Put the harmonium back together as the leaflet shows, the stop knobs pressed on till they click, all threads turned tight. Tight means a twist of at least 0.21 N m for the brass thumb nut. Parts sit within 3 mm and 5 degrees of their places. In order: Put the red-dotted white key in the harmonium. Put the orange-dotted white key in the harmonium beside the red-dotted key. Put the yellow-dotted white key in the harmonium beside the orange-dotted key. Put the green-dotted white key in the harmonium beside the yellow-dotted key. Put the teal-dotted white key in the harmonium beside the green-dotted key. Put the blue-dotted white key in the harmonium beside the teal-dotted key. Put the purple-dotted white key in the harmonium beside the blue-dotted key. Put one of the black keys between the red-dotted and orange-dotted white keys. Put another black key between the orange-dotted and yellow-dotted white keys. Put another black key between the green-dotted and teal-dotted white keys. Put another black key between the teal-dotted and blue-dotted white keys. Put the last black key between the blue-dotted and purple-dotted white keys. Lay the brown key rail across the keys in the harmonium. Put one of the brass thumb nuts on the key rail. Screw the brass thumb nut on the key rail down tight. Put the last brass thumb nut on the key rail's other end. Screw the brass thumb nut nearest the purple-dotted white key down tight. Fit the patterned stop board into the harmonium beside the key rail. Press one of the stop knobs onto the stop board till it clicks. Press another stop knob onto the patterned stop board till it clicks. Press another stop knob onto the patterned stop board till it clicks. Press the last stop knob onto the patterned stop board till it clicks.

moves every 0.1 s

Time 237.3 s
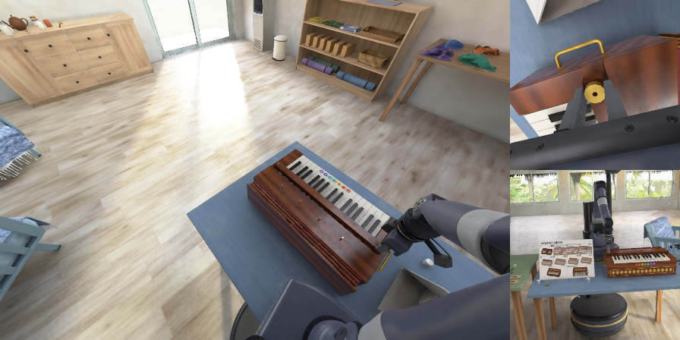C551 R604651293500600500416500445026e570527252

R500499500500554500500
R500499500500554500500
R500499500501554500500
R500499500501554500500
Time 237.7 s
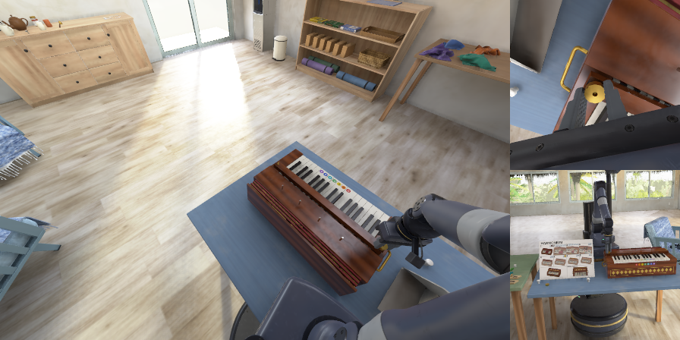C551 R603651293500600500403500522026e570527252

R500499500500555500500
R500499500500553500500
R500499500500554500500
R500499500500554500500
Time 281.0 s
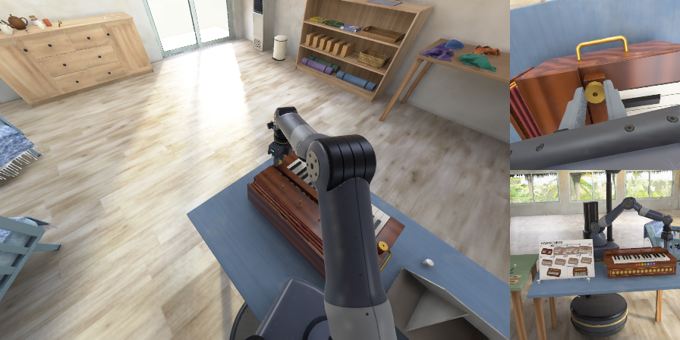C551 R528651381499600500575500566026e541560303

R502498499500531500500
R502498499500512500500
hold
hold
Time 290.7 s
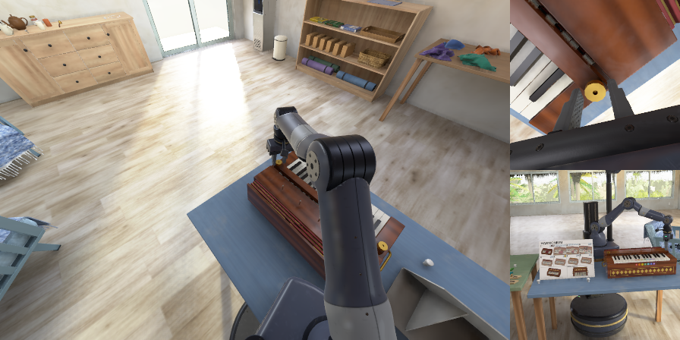C551 R528651381500600500406500465036e540561303

R501499499501448500500
R501499499501447500500
R501499499500448500500
R500499499500448499500
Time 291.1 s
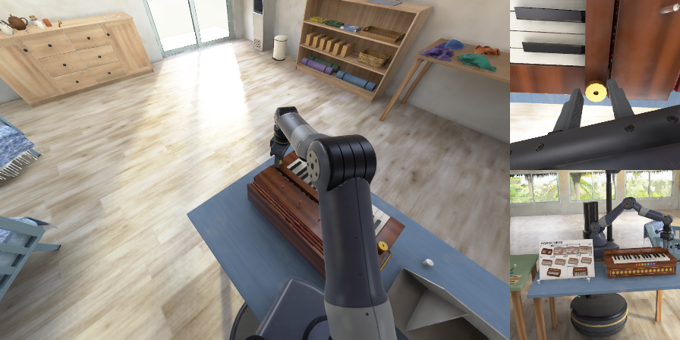C551 R528651381499600500458500409036e541561303

R500499499501448500500
R500499499501448500500
R501499499500448500500
R500499499500448499500
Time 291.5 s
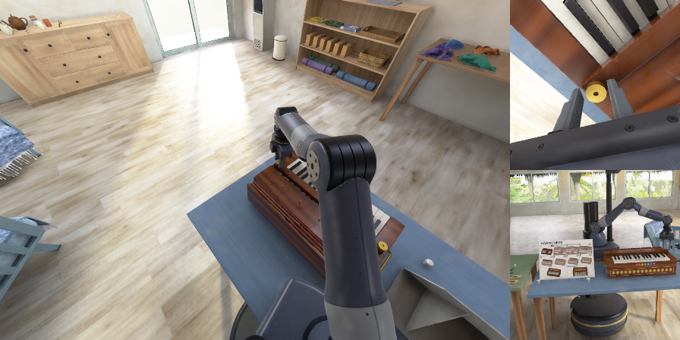C551 R528651381499600500535500406036e541561303

R500499499501450500500
R500499498501462500500
R501500498500476500500
R500500499500488500500
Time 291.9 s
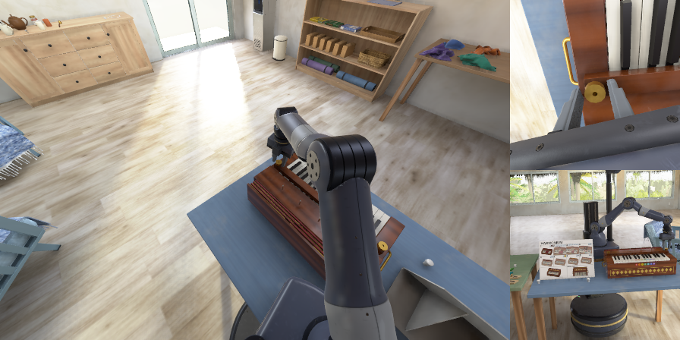C551 R528651381499600500580501440036e541560303

R500499499500496500500
hold
hold
R500499499500500500464
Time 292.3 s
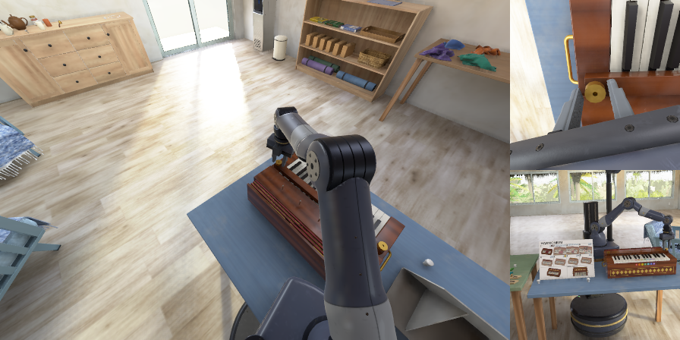C551 R528651381500600500582500443036e541561303

hold
hold
hold
R501499499500504500500
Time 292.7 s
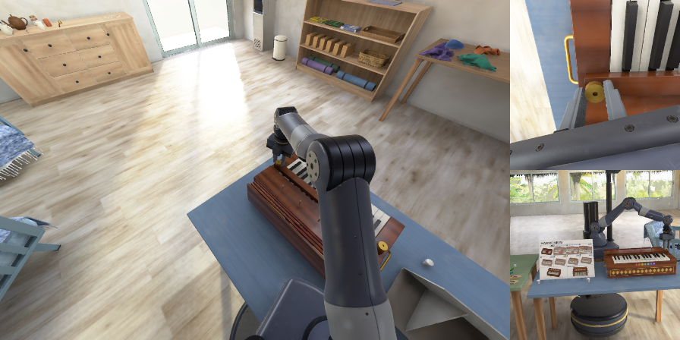C551 R528651381500600500582500443026e540561303

R501499499500523500500
R501499499500543500500
R500499499500551500500
R500499499500554500500
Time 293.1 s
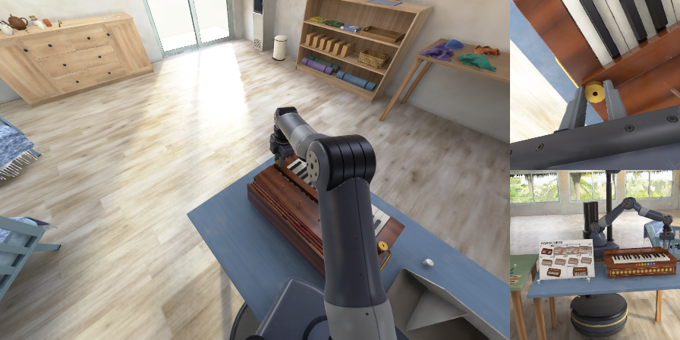C551 R528651381500600500533500406026e541561303

R500499499500553500500
R500499500500554500500
R500499500500553501500
R500499500500554501500
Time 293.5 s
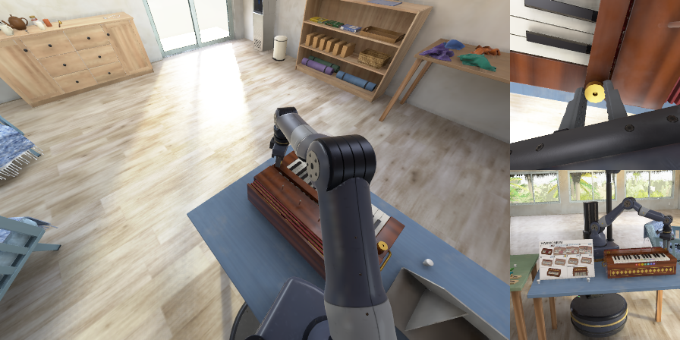C551 R528651381500600500455500411026e540560303

R500499500500554500500
R500499500500554500500
R500499500500554501500
R500499501500553501500
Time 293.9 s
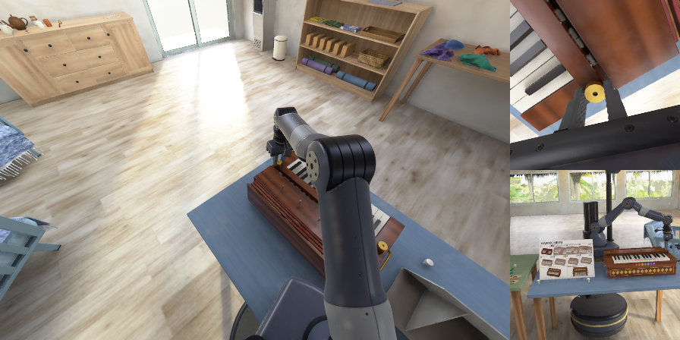C551 R528651381500600500404500471026e540561303

R501499501500554501500
R501499501501554500500
R501499501501554500500
R501499501501554500500
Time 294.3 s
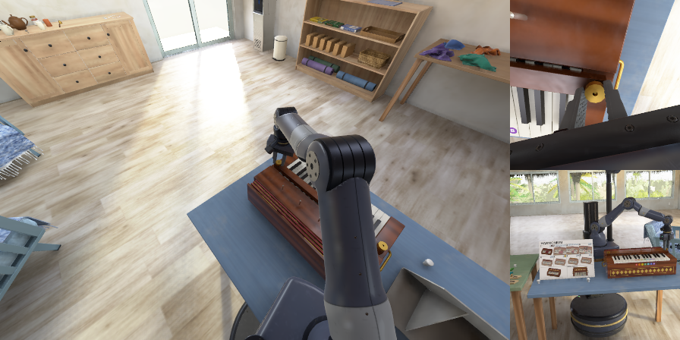C551 R528652381500600500413500549026e540561303

R501499501501553500500
R501499501501554500500
R502499501500554500500
R502499500500554500500
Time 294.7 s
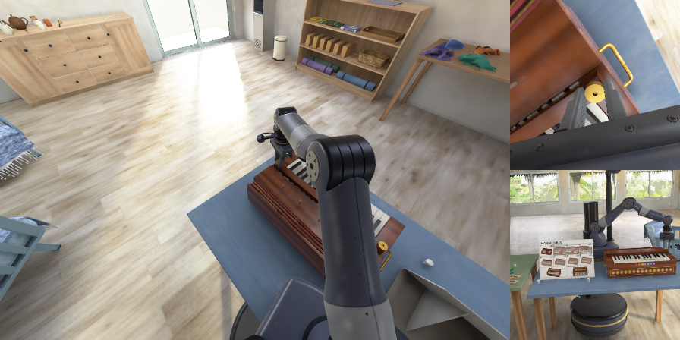C551 R528652381499600500474500597026e541561303

R502499500500554500500
R502499500500554500500
R502499500500554500500
R502499500500554500500
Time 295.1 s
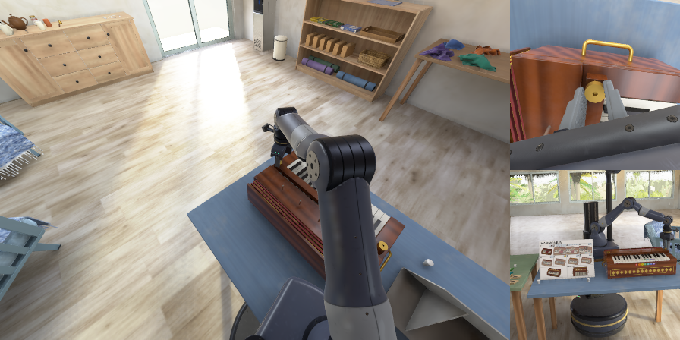C551 R528652381499600500552500585026e541561303

R502499500500553500500
R502499499500551500500
R502499499500532500500
R501499499500512500500
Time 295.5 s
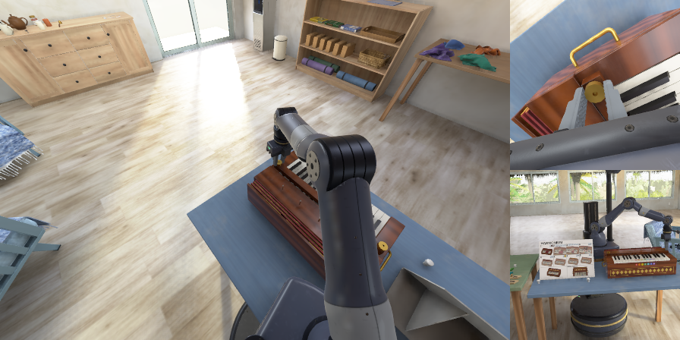C551 R528652381499600500590500543026e541560303

hold
hold
R501499499500500500510
hold
